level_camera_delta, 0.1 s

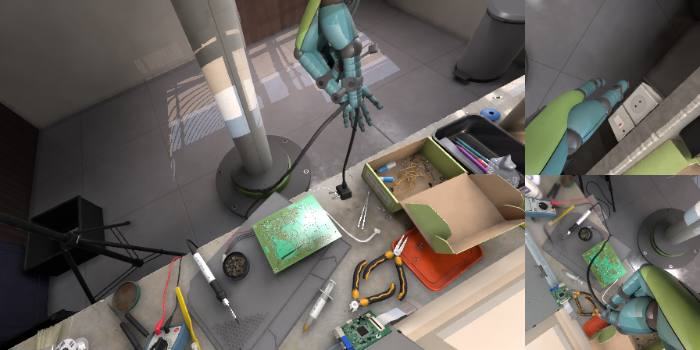R 68 210 227, 36 68 -65, -66 67 34, 0, tips 16 42 124, 17 51 126, 7 45 63, -10 43 56, -22 42 51. L 241 590 572, 23 -4 -97, -10 -100 2, 42, tips 69 -88 87, 33 -140 101, 5 -150 106, -22 -141 101, -48 -119 88. Camera 1150, -15 84 52, 98 18 0

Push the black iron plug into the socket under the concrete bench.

R487504543501483501500t504531484i506469483m500500500r500499500l500500500 L495498501502504496501t500500500i500500500m500500500r501500500l499500500
